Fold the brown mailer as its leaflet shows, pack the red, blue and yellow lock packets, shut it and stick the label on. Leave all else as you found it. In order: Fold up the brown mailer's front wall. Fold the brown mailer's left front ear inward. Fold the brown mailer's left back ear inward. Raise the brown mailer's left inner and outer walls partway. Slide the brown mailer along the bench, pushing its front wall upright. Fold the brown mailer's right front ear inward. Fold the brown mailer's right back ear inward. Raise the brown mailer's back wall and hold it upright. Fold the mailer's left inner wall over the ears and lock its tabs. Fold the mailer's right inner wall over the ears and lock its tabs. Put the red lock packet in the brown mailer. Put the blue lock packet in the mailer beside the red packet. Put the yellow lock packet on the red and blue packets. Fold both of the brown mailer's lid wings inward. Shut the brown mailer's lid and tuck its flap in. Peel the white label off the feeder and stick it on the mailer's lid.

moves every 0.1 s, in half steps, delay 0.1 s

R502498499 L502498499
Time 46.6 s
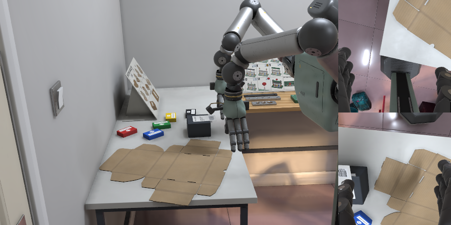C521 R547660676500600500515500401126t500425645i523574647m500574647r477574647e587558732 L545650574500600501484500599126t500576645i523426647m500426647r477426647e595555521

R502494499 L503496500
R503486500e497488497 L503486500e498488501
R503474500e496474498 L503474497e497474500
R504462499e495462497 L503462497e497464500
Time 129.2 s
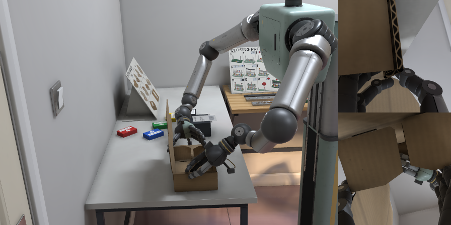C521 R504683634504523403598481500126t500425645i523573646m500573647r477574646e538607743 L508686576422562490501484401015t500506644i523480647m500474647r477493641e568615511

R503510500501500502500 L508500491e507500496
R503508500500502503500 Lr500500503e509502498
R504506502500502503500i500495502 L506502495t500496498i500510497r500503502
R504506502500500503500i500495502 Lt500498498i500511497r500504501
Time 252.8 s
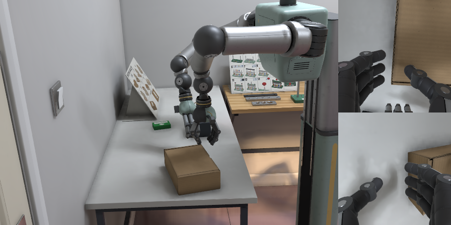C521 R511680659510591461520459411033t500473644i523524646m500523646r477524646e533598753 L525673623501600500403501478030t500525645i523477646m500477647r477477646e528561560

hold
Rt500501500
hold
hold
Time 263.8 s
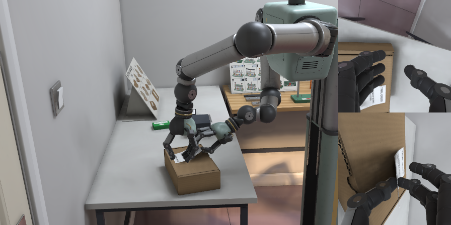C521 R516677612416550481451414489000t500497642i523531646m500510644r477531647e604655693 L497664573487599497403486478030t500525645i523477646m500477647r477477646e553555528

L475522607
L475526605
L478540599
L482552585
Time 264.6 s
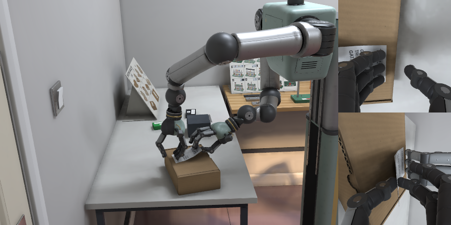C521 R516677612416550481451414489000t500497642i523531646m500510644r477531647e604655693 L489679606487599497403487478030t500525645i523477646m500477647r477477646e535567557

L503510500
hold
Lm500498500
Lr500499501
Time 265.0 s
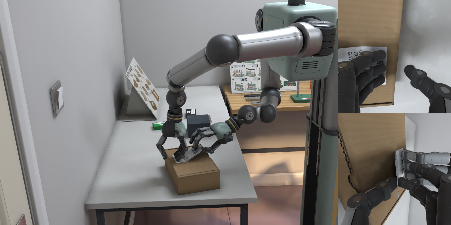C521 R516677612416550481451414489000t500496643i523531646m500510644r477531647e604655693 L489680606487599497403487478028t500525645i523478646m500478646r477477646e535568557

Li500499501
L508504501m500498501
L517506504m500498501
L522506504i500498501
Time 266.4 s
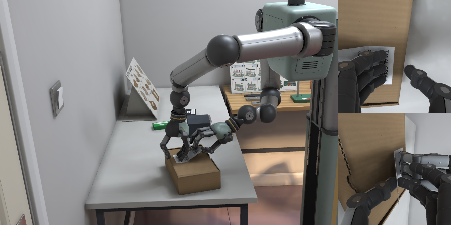C521 R516677612416550481451414489000t500496643i523531646m500511644r477531647e604655693 L492680607487599497403486478028t500525645i523479646m500478646r477479646e535568556

R501494502t500499500m500501500 Li500492502r500492502
R501494502t500497500i500504500m500503500r500504500 Lr500491502
R504494502t500489500i500507500m500509501r500507500 L508512501i500492502m500492502
R504492502t500479500i500510500m500513502r500510500
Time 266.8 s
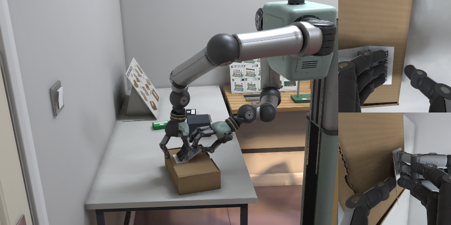C521 R516676612416550481451414489001t500493643i523533646m500512644r477533647e604655693 L492680607487599497403486478029t500525645i523478646m500478646r477478646e535567556

R507490502t500472500i500509500m500514502r500509500 Li500492502
R510488502t500473499m500510502r500505500 Li500492502m500492502
R517486504t500479498i500502500m500506501r500501500 Li500492502r500492502
R519488507t500486498i500499500r500499500e521502500 Lm500494502r500494502
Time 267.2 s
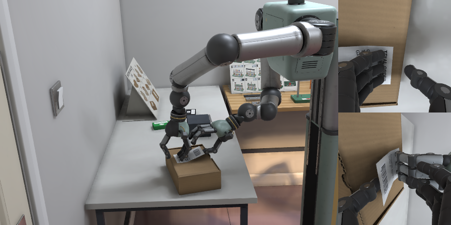C521 R516675612416550481451414489041t500468644i523543646m500527646r477543647e604655692 L493680607487599498403487478031t500525645i523476647m500475647r477475647e535567556

R525488507t500493499i500498500m500502500r500498500e540500497 Li500496501m500497502r500496502
R532488506t500498499i500497500r500497500e553496494 Li500499501r500499502
R535488507t500502500i500497500r500497500e551494495 Li500502501m500502501r500502501
R535490507t500504500i500497500r500497500e544494496 Li500504499m500506500r500506500
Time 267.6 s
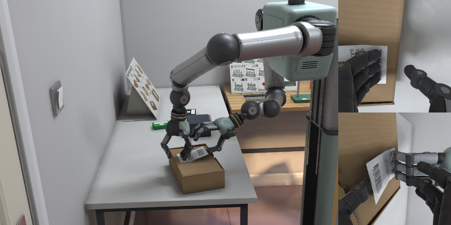C521 R520672613415549481452413489055t500457644i523542646m500529646r477541647e611654692 L494679607489599498403489478039t500525645i523470648m500468648r477468648e535567556

Rt500507500i500497500r500497500e529496496 Li500506499m500509500r500509500
R504498502t500509501i500497500r500497500 Lm500511499r500510499
Rt500508501i500497500r500497500 Li500504499m500511499r500510499
Ri500496500r500496500 Lm500511499r500510499
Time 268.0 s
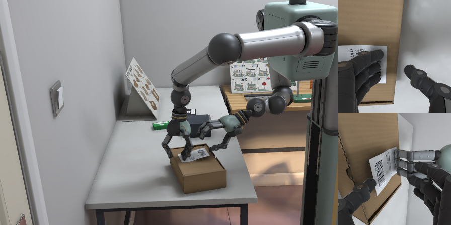C521 R525671614416550480451413489050t500463644i523538646m500530646r477538647e617653691 L494680607489599499403489478036t500525645i523475647m500470648r477471648e535568556

R498500501 Lm500508499r500508499
Ri500496500r500496500 Lm500506500r500507500
Lm500503500
R502496520i500497500r500497500 L503512497r500502500
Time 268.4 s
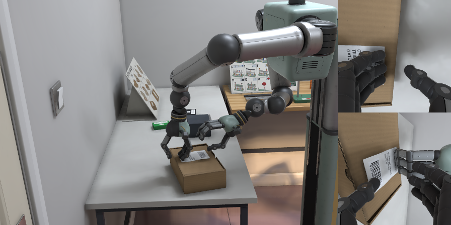C521 R524671614416550481451414489044t500468645i523535646m500530646r477534647e617653691 L493680607488599498403488478026t500525645i523477646m500480646r477480646e535568556

R501490552i500497500r500497500 L510510499m500499500
R496486583i500497500 L517508501i500500501r500499500
R485484604r500498500 L523506501i500498502m500496501r500496501
R474482613e485500604 L527504503m500494501r500494502
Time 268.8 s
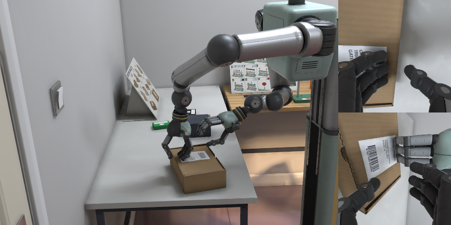C521 R524670624416551481451414489044t500468645i523532646m500530646r477531647e618654700 L495681607487599498403487478023t500525645i523481645m500484645r477484645e535568556

R470484614e476494612 L527504503i500494503m500493502r500493502
R471486600 L525504504i500493502m500492502r500492502
R477490576 L528504505i500492502m500493502r500492502
R487494546 L531504505i500492502m500493502r500492502
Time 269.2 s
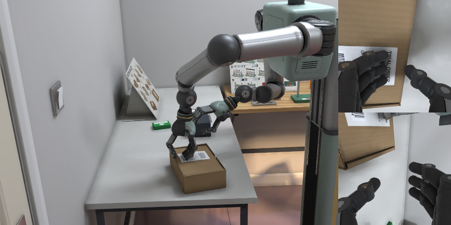C521 R517666647416550480451414489044t500468645i523531646m500530646r477530647e615653722 L499680608487599497403486478026t500525645i523481646m500480646r477481646e535568555

R495496518 L535506504i500493502m500493502r500493502
L535506504i500493502r500493502
L538506504
L539506505r500493502
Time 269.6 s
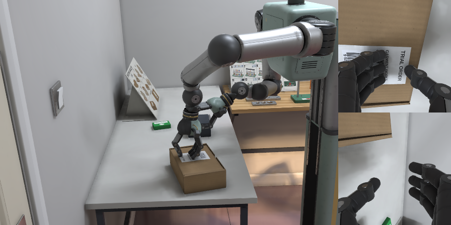C521 R515665654416550481451414489044t500468645i523531646m500530646r477530647e613651729 L505680610487599497403486478029t500525645i523478647m500478646r477478646e536568554

R503500500 L538506507m500495501
L536506508
L537506505
L535506504
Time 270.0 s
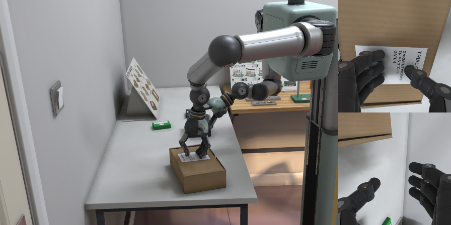C521 R515666654416550481451414489044t500468645i523531646m500530646r477530647e613651729 L512680611487599497403487478031t500525645i523476647m500476647r477477647e536568553

L531506505r500495501e498500507
L524504503i500496501m500498501
L514504501498502501500
Li500497500
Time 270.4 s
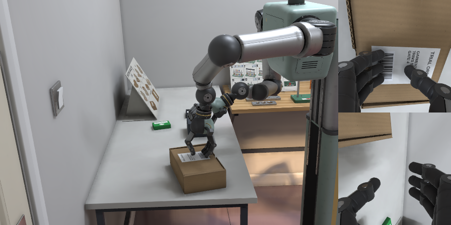C521 R515666654416550481451414489044t500468645i523531646m500530646r477530647e613651729 L517680613487599497403487478032t500525645i523476647m500475647r477476647e536568553

Lm500499500r500496500
Lr500497500
Li500499500
L503504497500500500500m500499500
R503500497 Lr500498501
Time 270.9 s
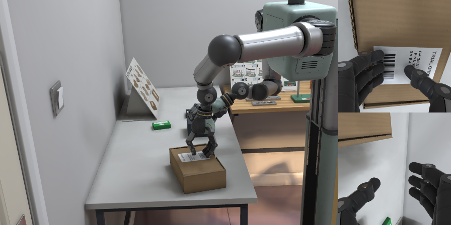C521 R515666654416550481451414489044t500468645i523531646m500530646r477530647e613651729 L518680613486599497403486479031t500525645i523475647m500476647r477475646e536568554

Li500499500
Li500500501
Lm500499501r500499501
Lm500500501
L502498496t500503500i500497500m500497500r500496501
L502470493t500506500i500493500m500493500r500492500
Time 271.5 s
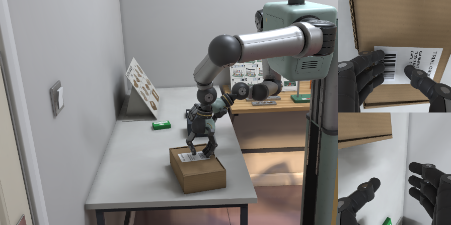C521 R516666653416550481451414489044t500468645i523531646m500530646r477530647e613651728 L518680613487599498403487479030t500525645i523476647m500476647r477476647e536568553

L505440485t500509500i500490500m500490500r500487500
L514428458t500511500i500490500m500490500
L523434426t500511500i500492500m500491500r500492500
L528448404r500497500
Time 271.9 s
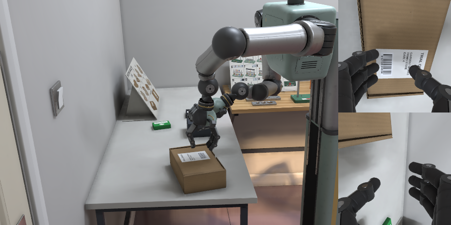C521 R515666653416550481451414489044t500468645i523531646m500530646r477530647e614651728 L519669606486599497403486479050t500534645i523466647m500466647r477464647e539561548

L529464397e570472410
L529472397t500502500e579476412
L529472397
L531472396
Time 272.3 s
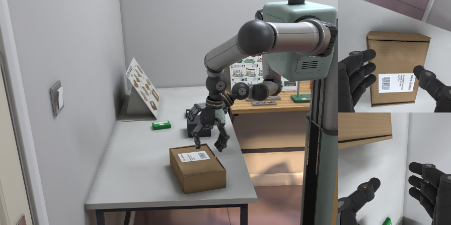C521 R516666653416550481451414489044t500468645i523531646m500530646r477530647e614651728 L525661584486599498403486479059t500539645i523463647m500462647r477462647e554554527

L529472400
L525478419
L518484444
L507490472
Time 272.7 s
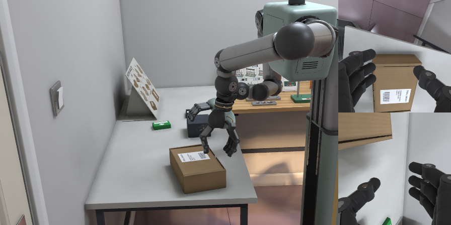C521 R516666653416550481451414489044t500468645i523531646m500530646r477530647e613652728 L531656564486599498403486479060t500539645i523463647m500462647r477462647e576555511

hold
hold
hold
hold
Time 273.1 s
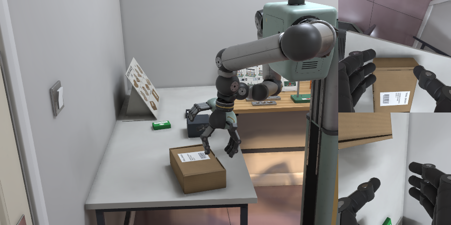C521 R515666653416550481451414489044t500468645i523531646m500530646r477530647e613652728 L531655562486599497403486479060t500539645i523463647m500462647r477462647e580555509

hold
hold
hold
hold
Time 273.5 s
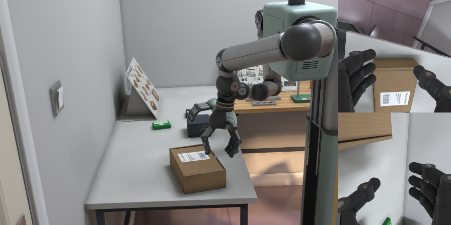C521 R516666653416550481451414489044t500468645i523531646m500530646r477530647e613652728 L531655561486599497403486479060t500539645i523463647m500462647r477462647e580555509

hold
hold
hold
hold
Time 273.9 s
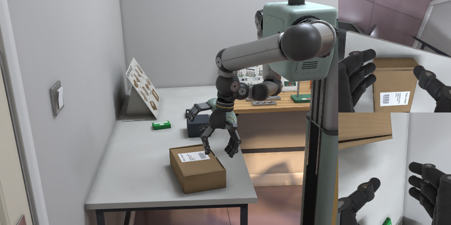C521 R516666653416550481451414489044t500468645i523531646m500530646r477530647e613652728 L531655561486599497403486479060t500539645i523463647m500462647r477462647e580555509

hold
hold
hold
hold
